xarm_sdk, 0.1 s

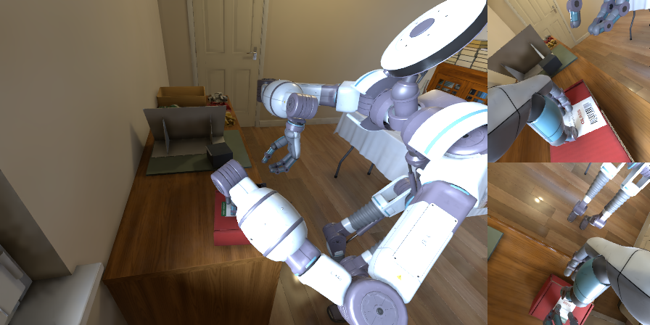R 530 -77 213, 73 1 -68, -68 6 -73, 24, tips 22 35 153, 30 80 154, 6 80 155. L 684 18 95, 1 0 -100, 2 100 0, 36, tips 21 -29 154, 30 -86 155, 6 -86 155. Base. Camera 752 654 726, -13 -82 -56, -99 13 4
right.set_servo_cartesian([529.9, -77.3, 213.1, -133.1, 3.0, -92.2])
right.set_gripper_position(175)
right.move_thumb(21.6, 35.2, 152.8)
right.move_index(30.1, 80.0, 154.4)
right.move_middle(6.0, 80.1, 154.7)
left.set_servo_cartesian([684.1, 18.3, 94.7, 179.9, 0.5, 178.9])
left.set_gripper_position(259)
left.move_thumb(21.2, -29.1, 153.7)
left.move_index(29.6, -85.9, 155.0)
left.move_middle(6.1, -85.7, 154.6)
base.move(0.0, 0.0, 0.0)

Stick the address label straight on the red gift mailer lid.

right.set_servo_cartesian([529.3, -77.7, 212.9, -133.1, 3.0, -92.3])
right.move_thumb(21.6, 34.7, 152.7)
right.move_index(30.0, 79.6, 154.4)
right.move_middle(6.0, 80.1, 154.8)
left.set_servo_cartesian([683.0, 17.8, 91.7, 179.9, 0.3, 178.8])
left.move_thumb(21.1, -29.4, 153.8)
left.move_index(29.6, -86.0, 155.0)
left.move_middle(6.0, -85.5, 153.9)
